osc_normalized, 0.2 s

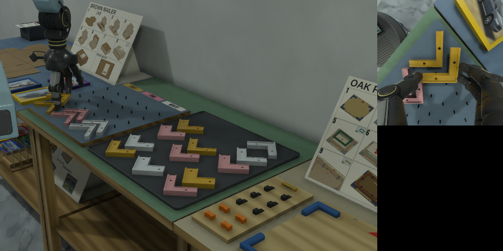R 374 553 59, 1 2 -100, 50 86 2, 81, tips 0 -54 176, 30 50 178, 0 51 178, -30 113 165. Base. Camera 117 -1204 693, 36 85 -40, 92 -39 1

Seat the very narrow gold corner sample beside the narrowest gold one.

[-0.009, -0.007, -0.034, -0.006, 0.000, 0.001, 0.12, 0.000, 0.000, 0.000, 0.000, 0.000, 0.000, 0.000, 0.000, 0.000, 0.000, 0.000, 0.000, 0.000, 0.000, 0.000]
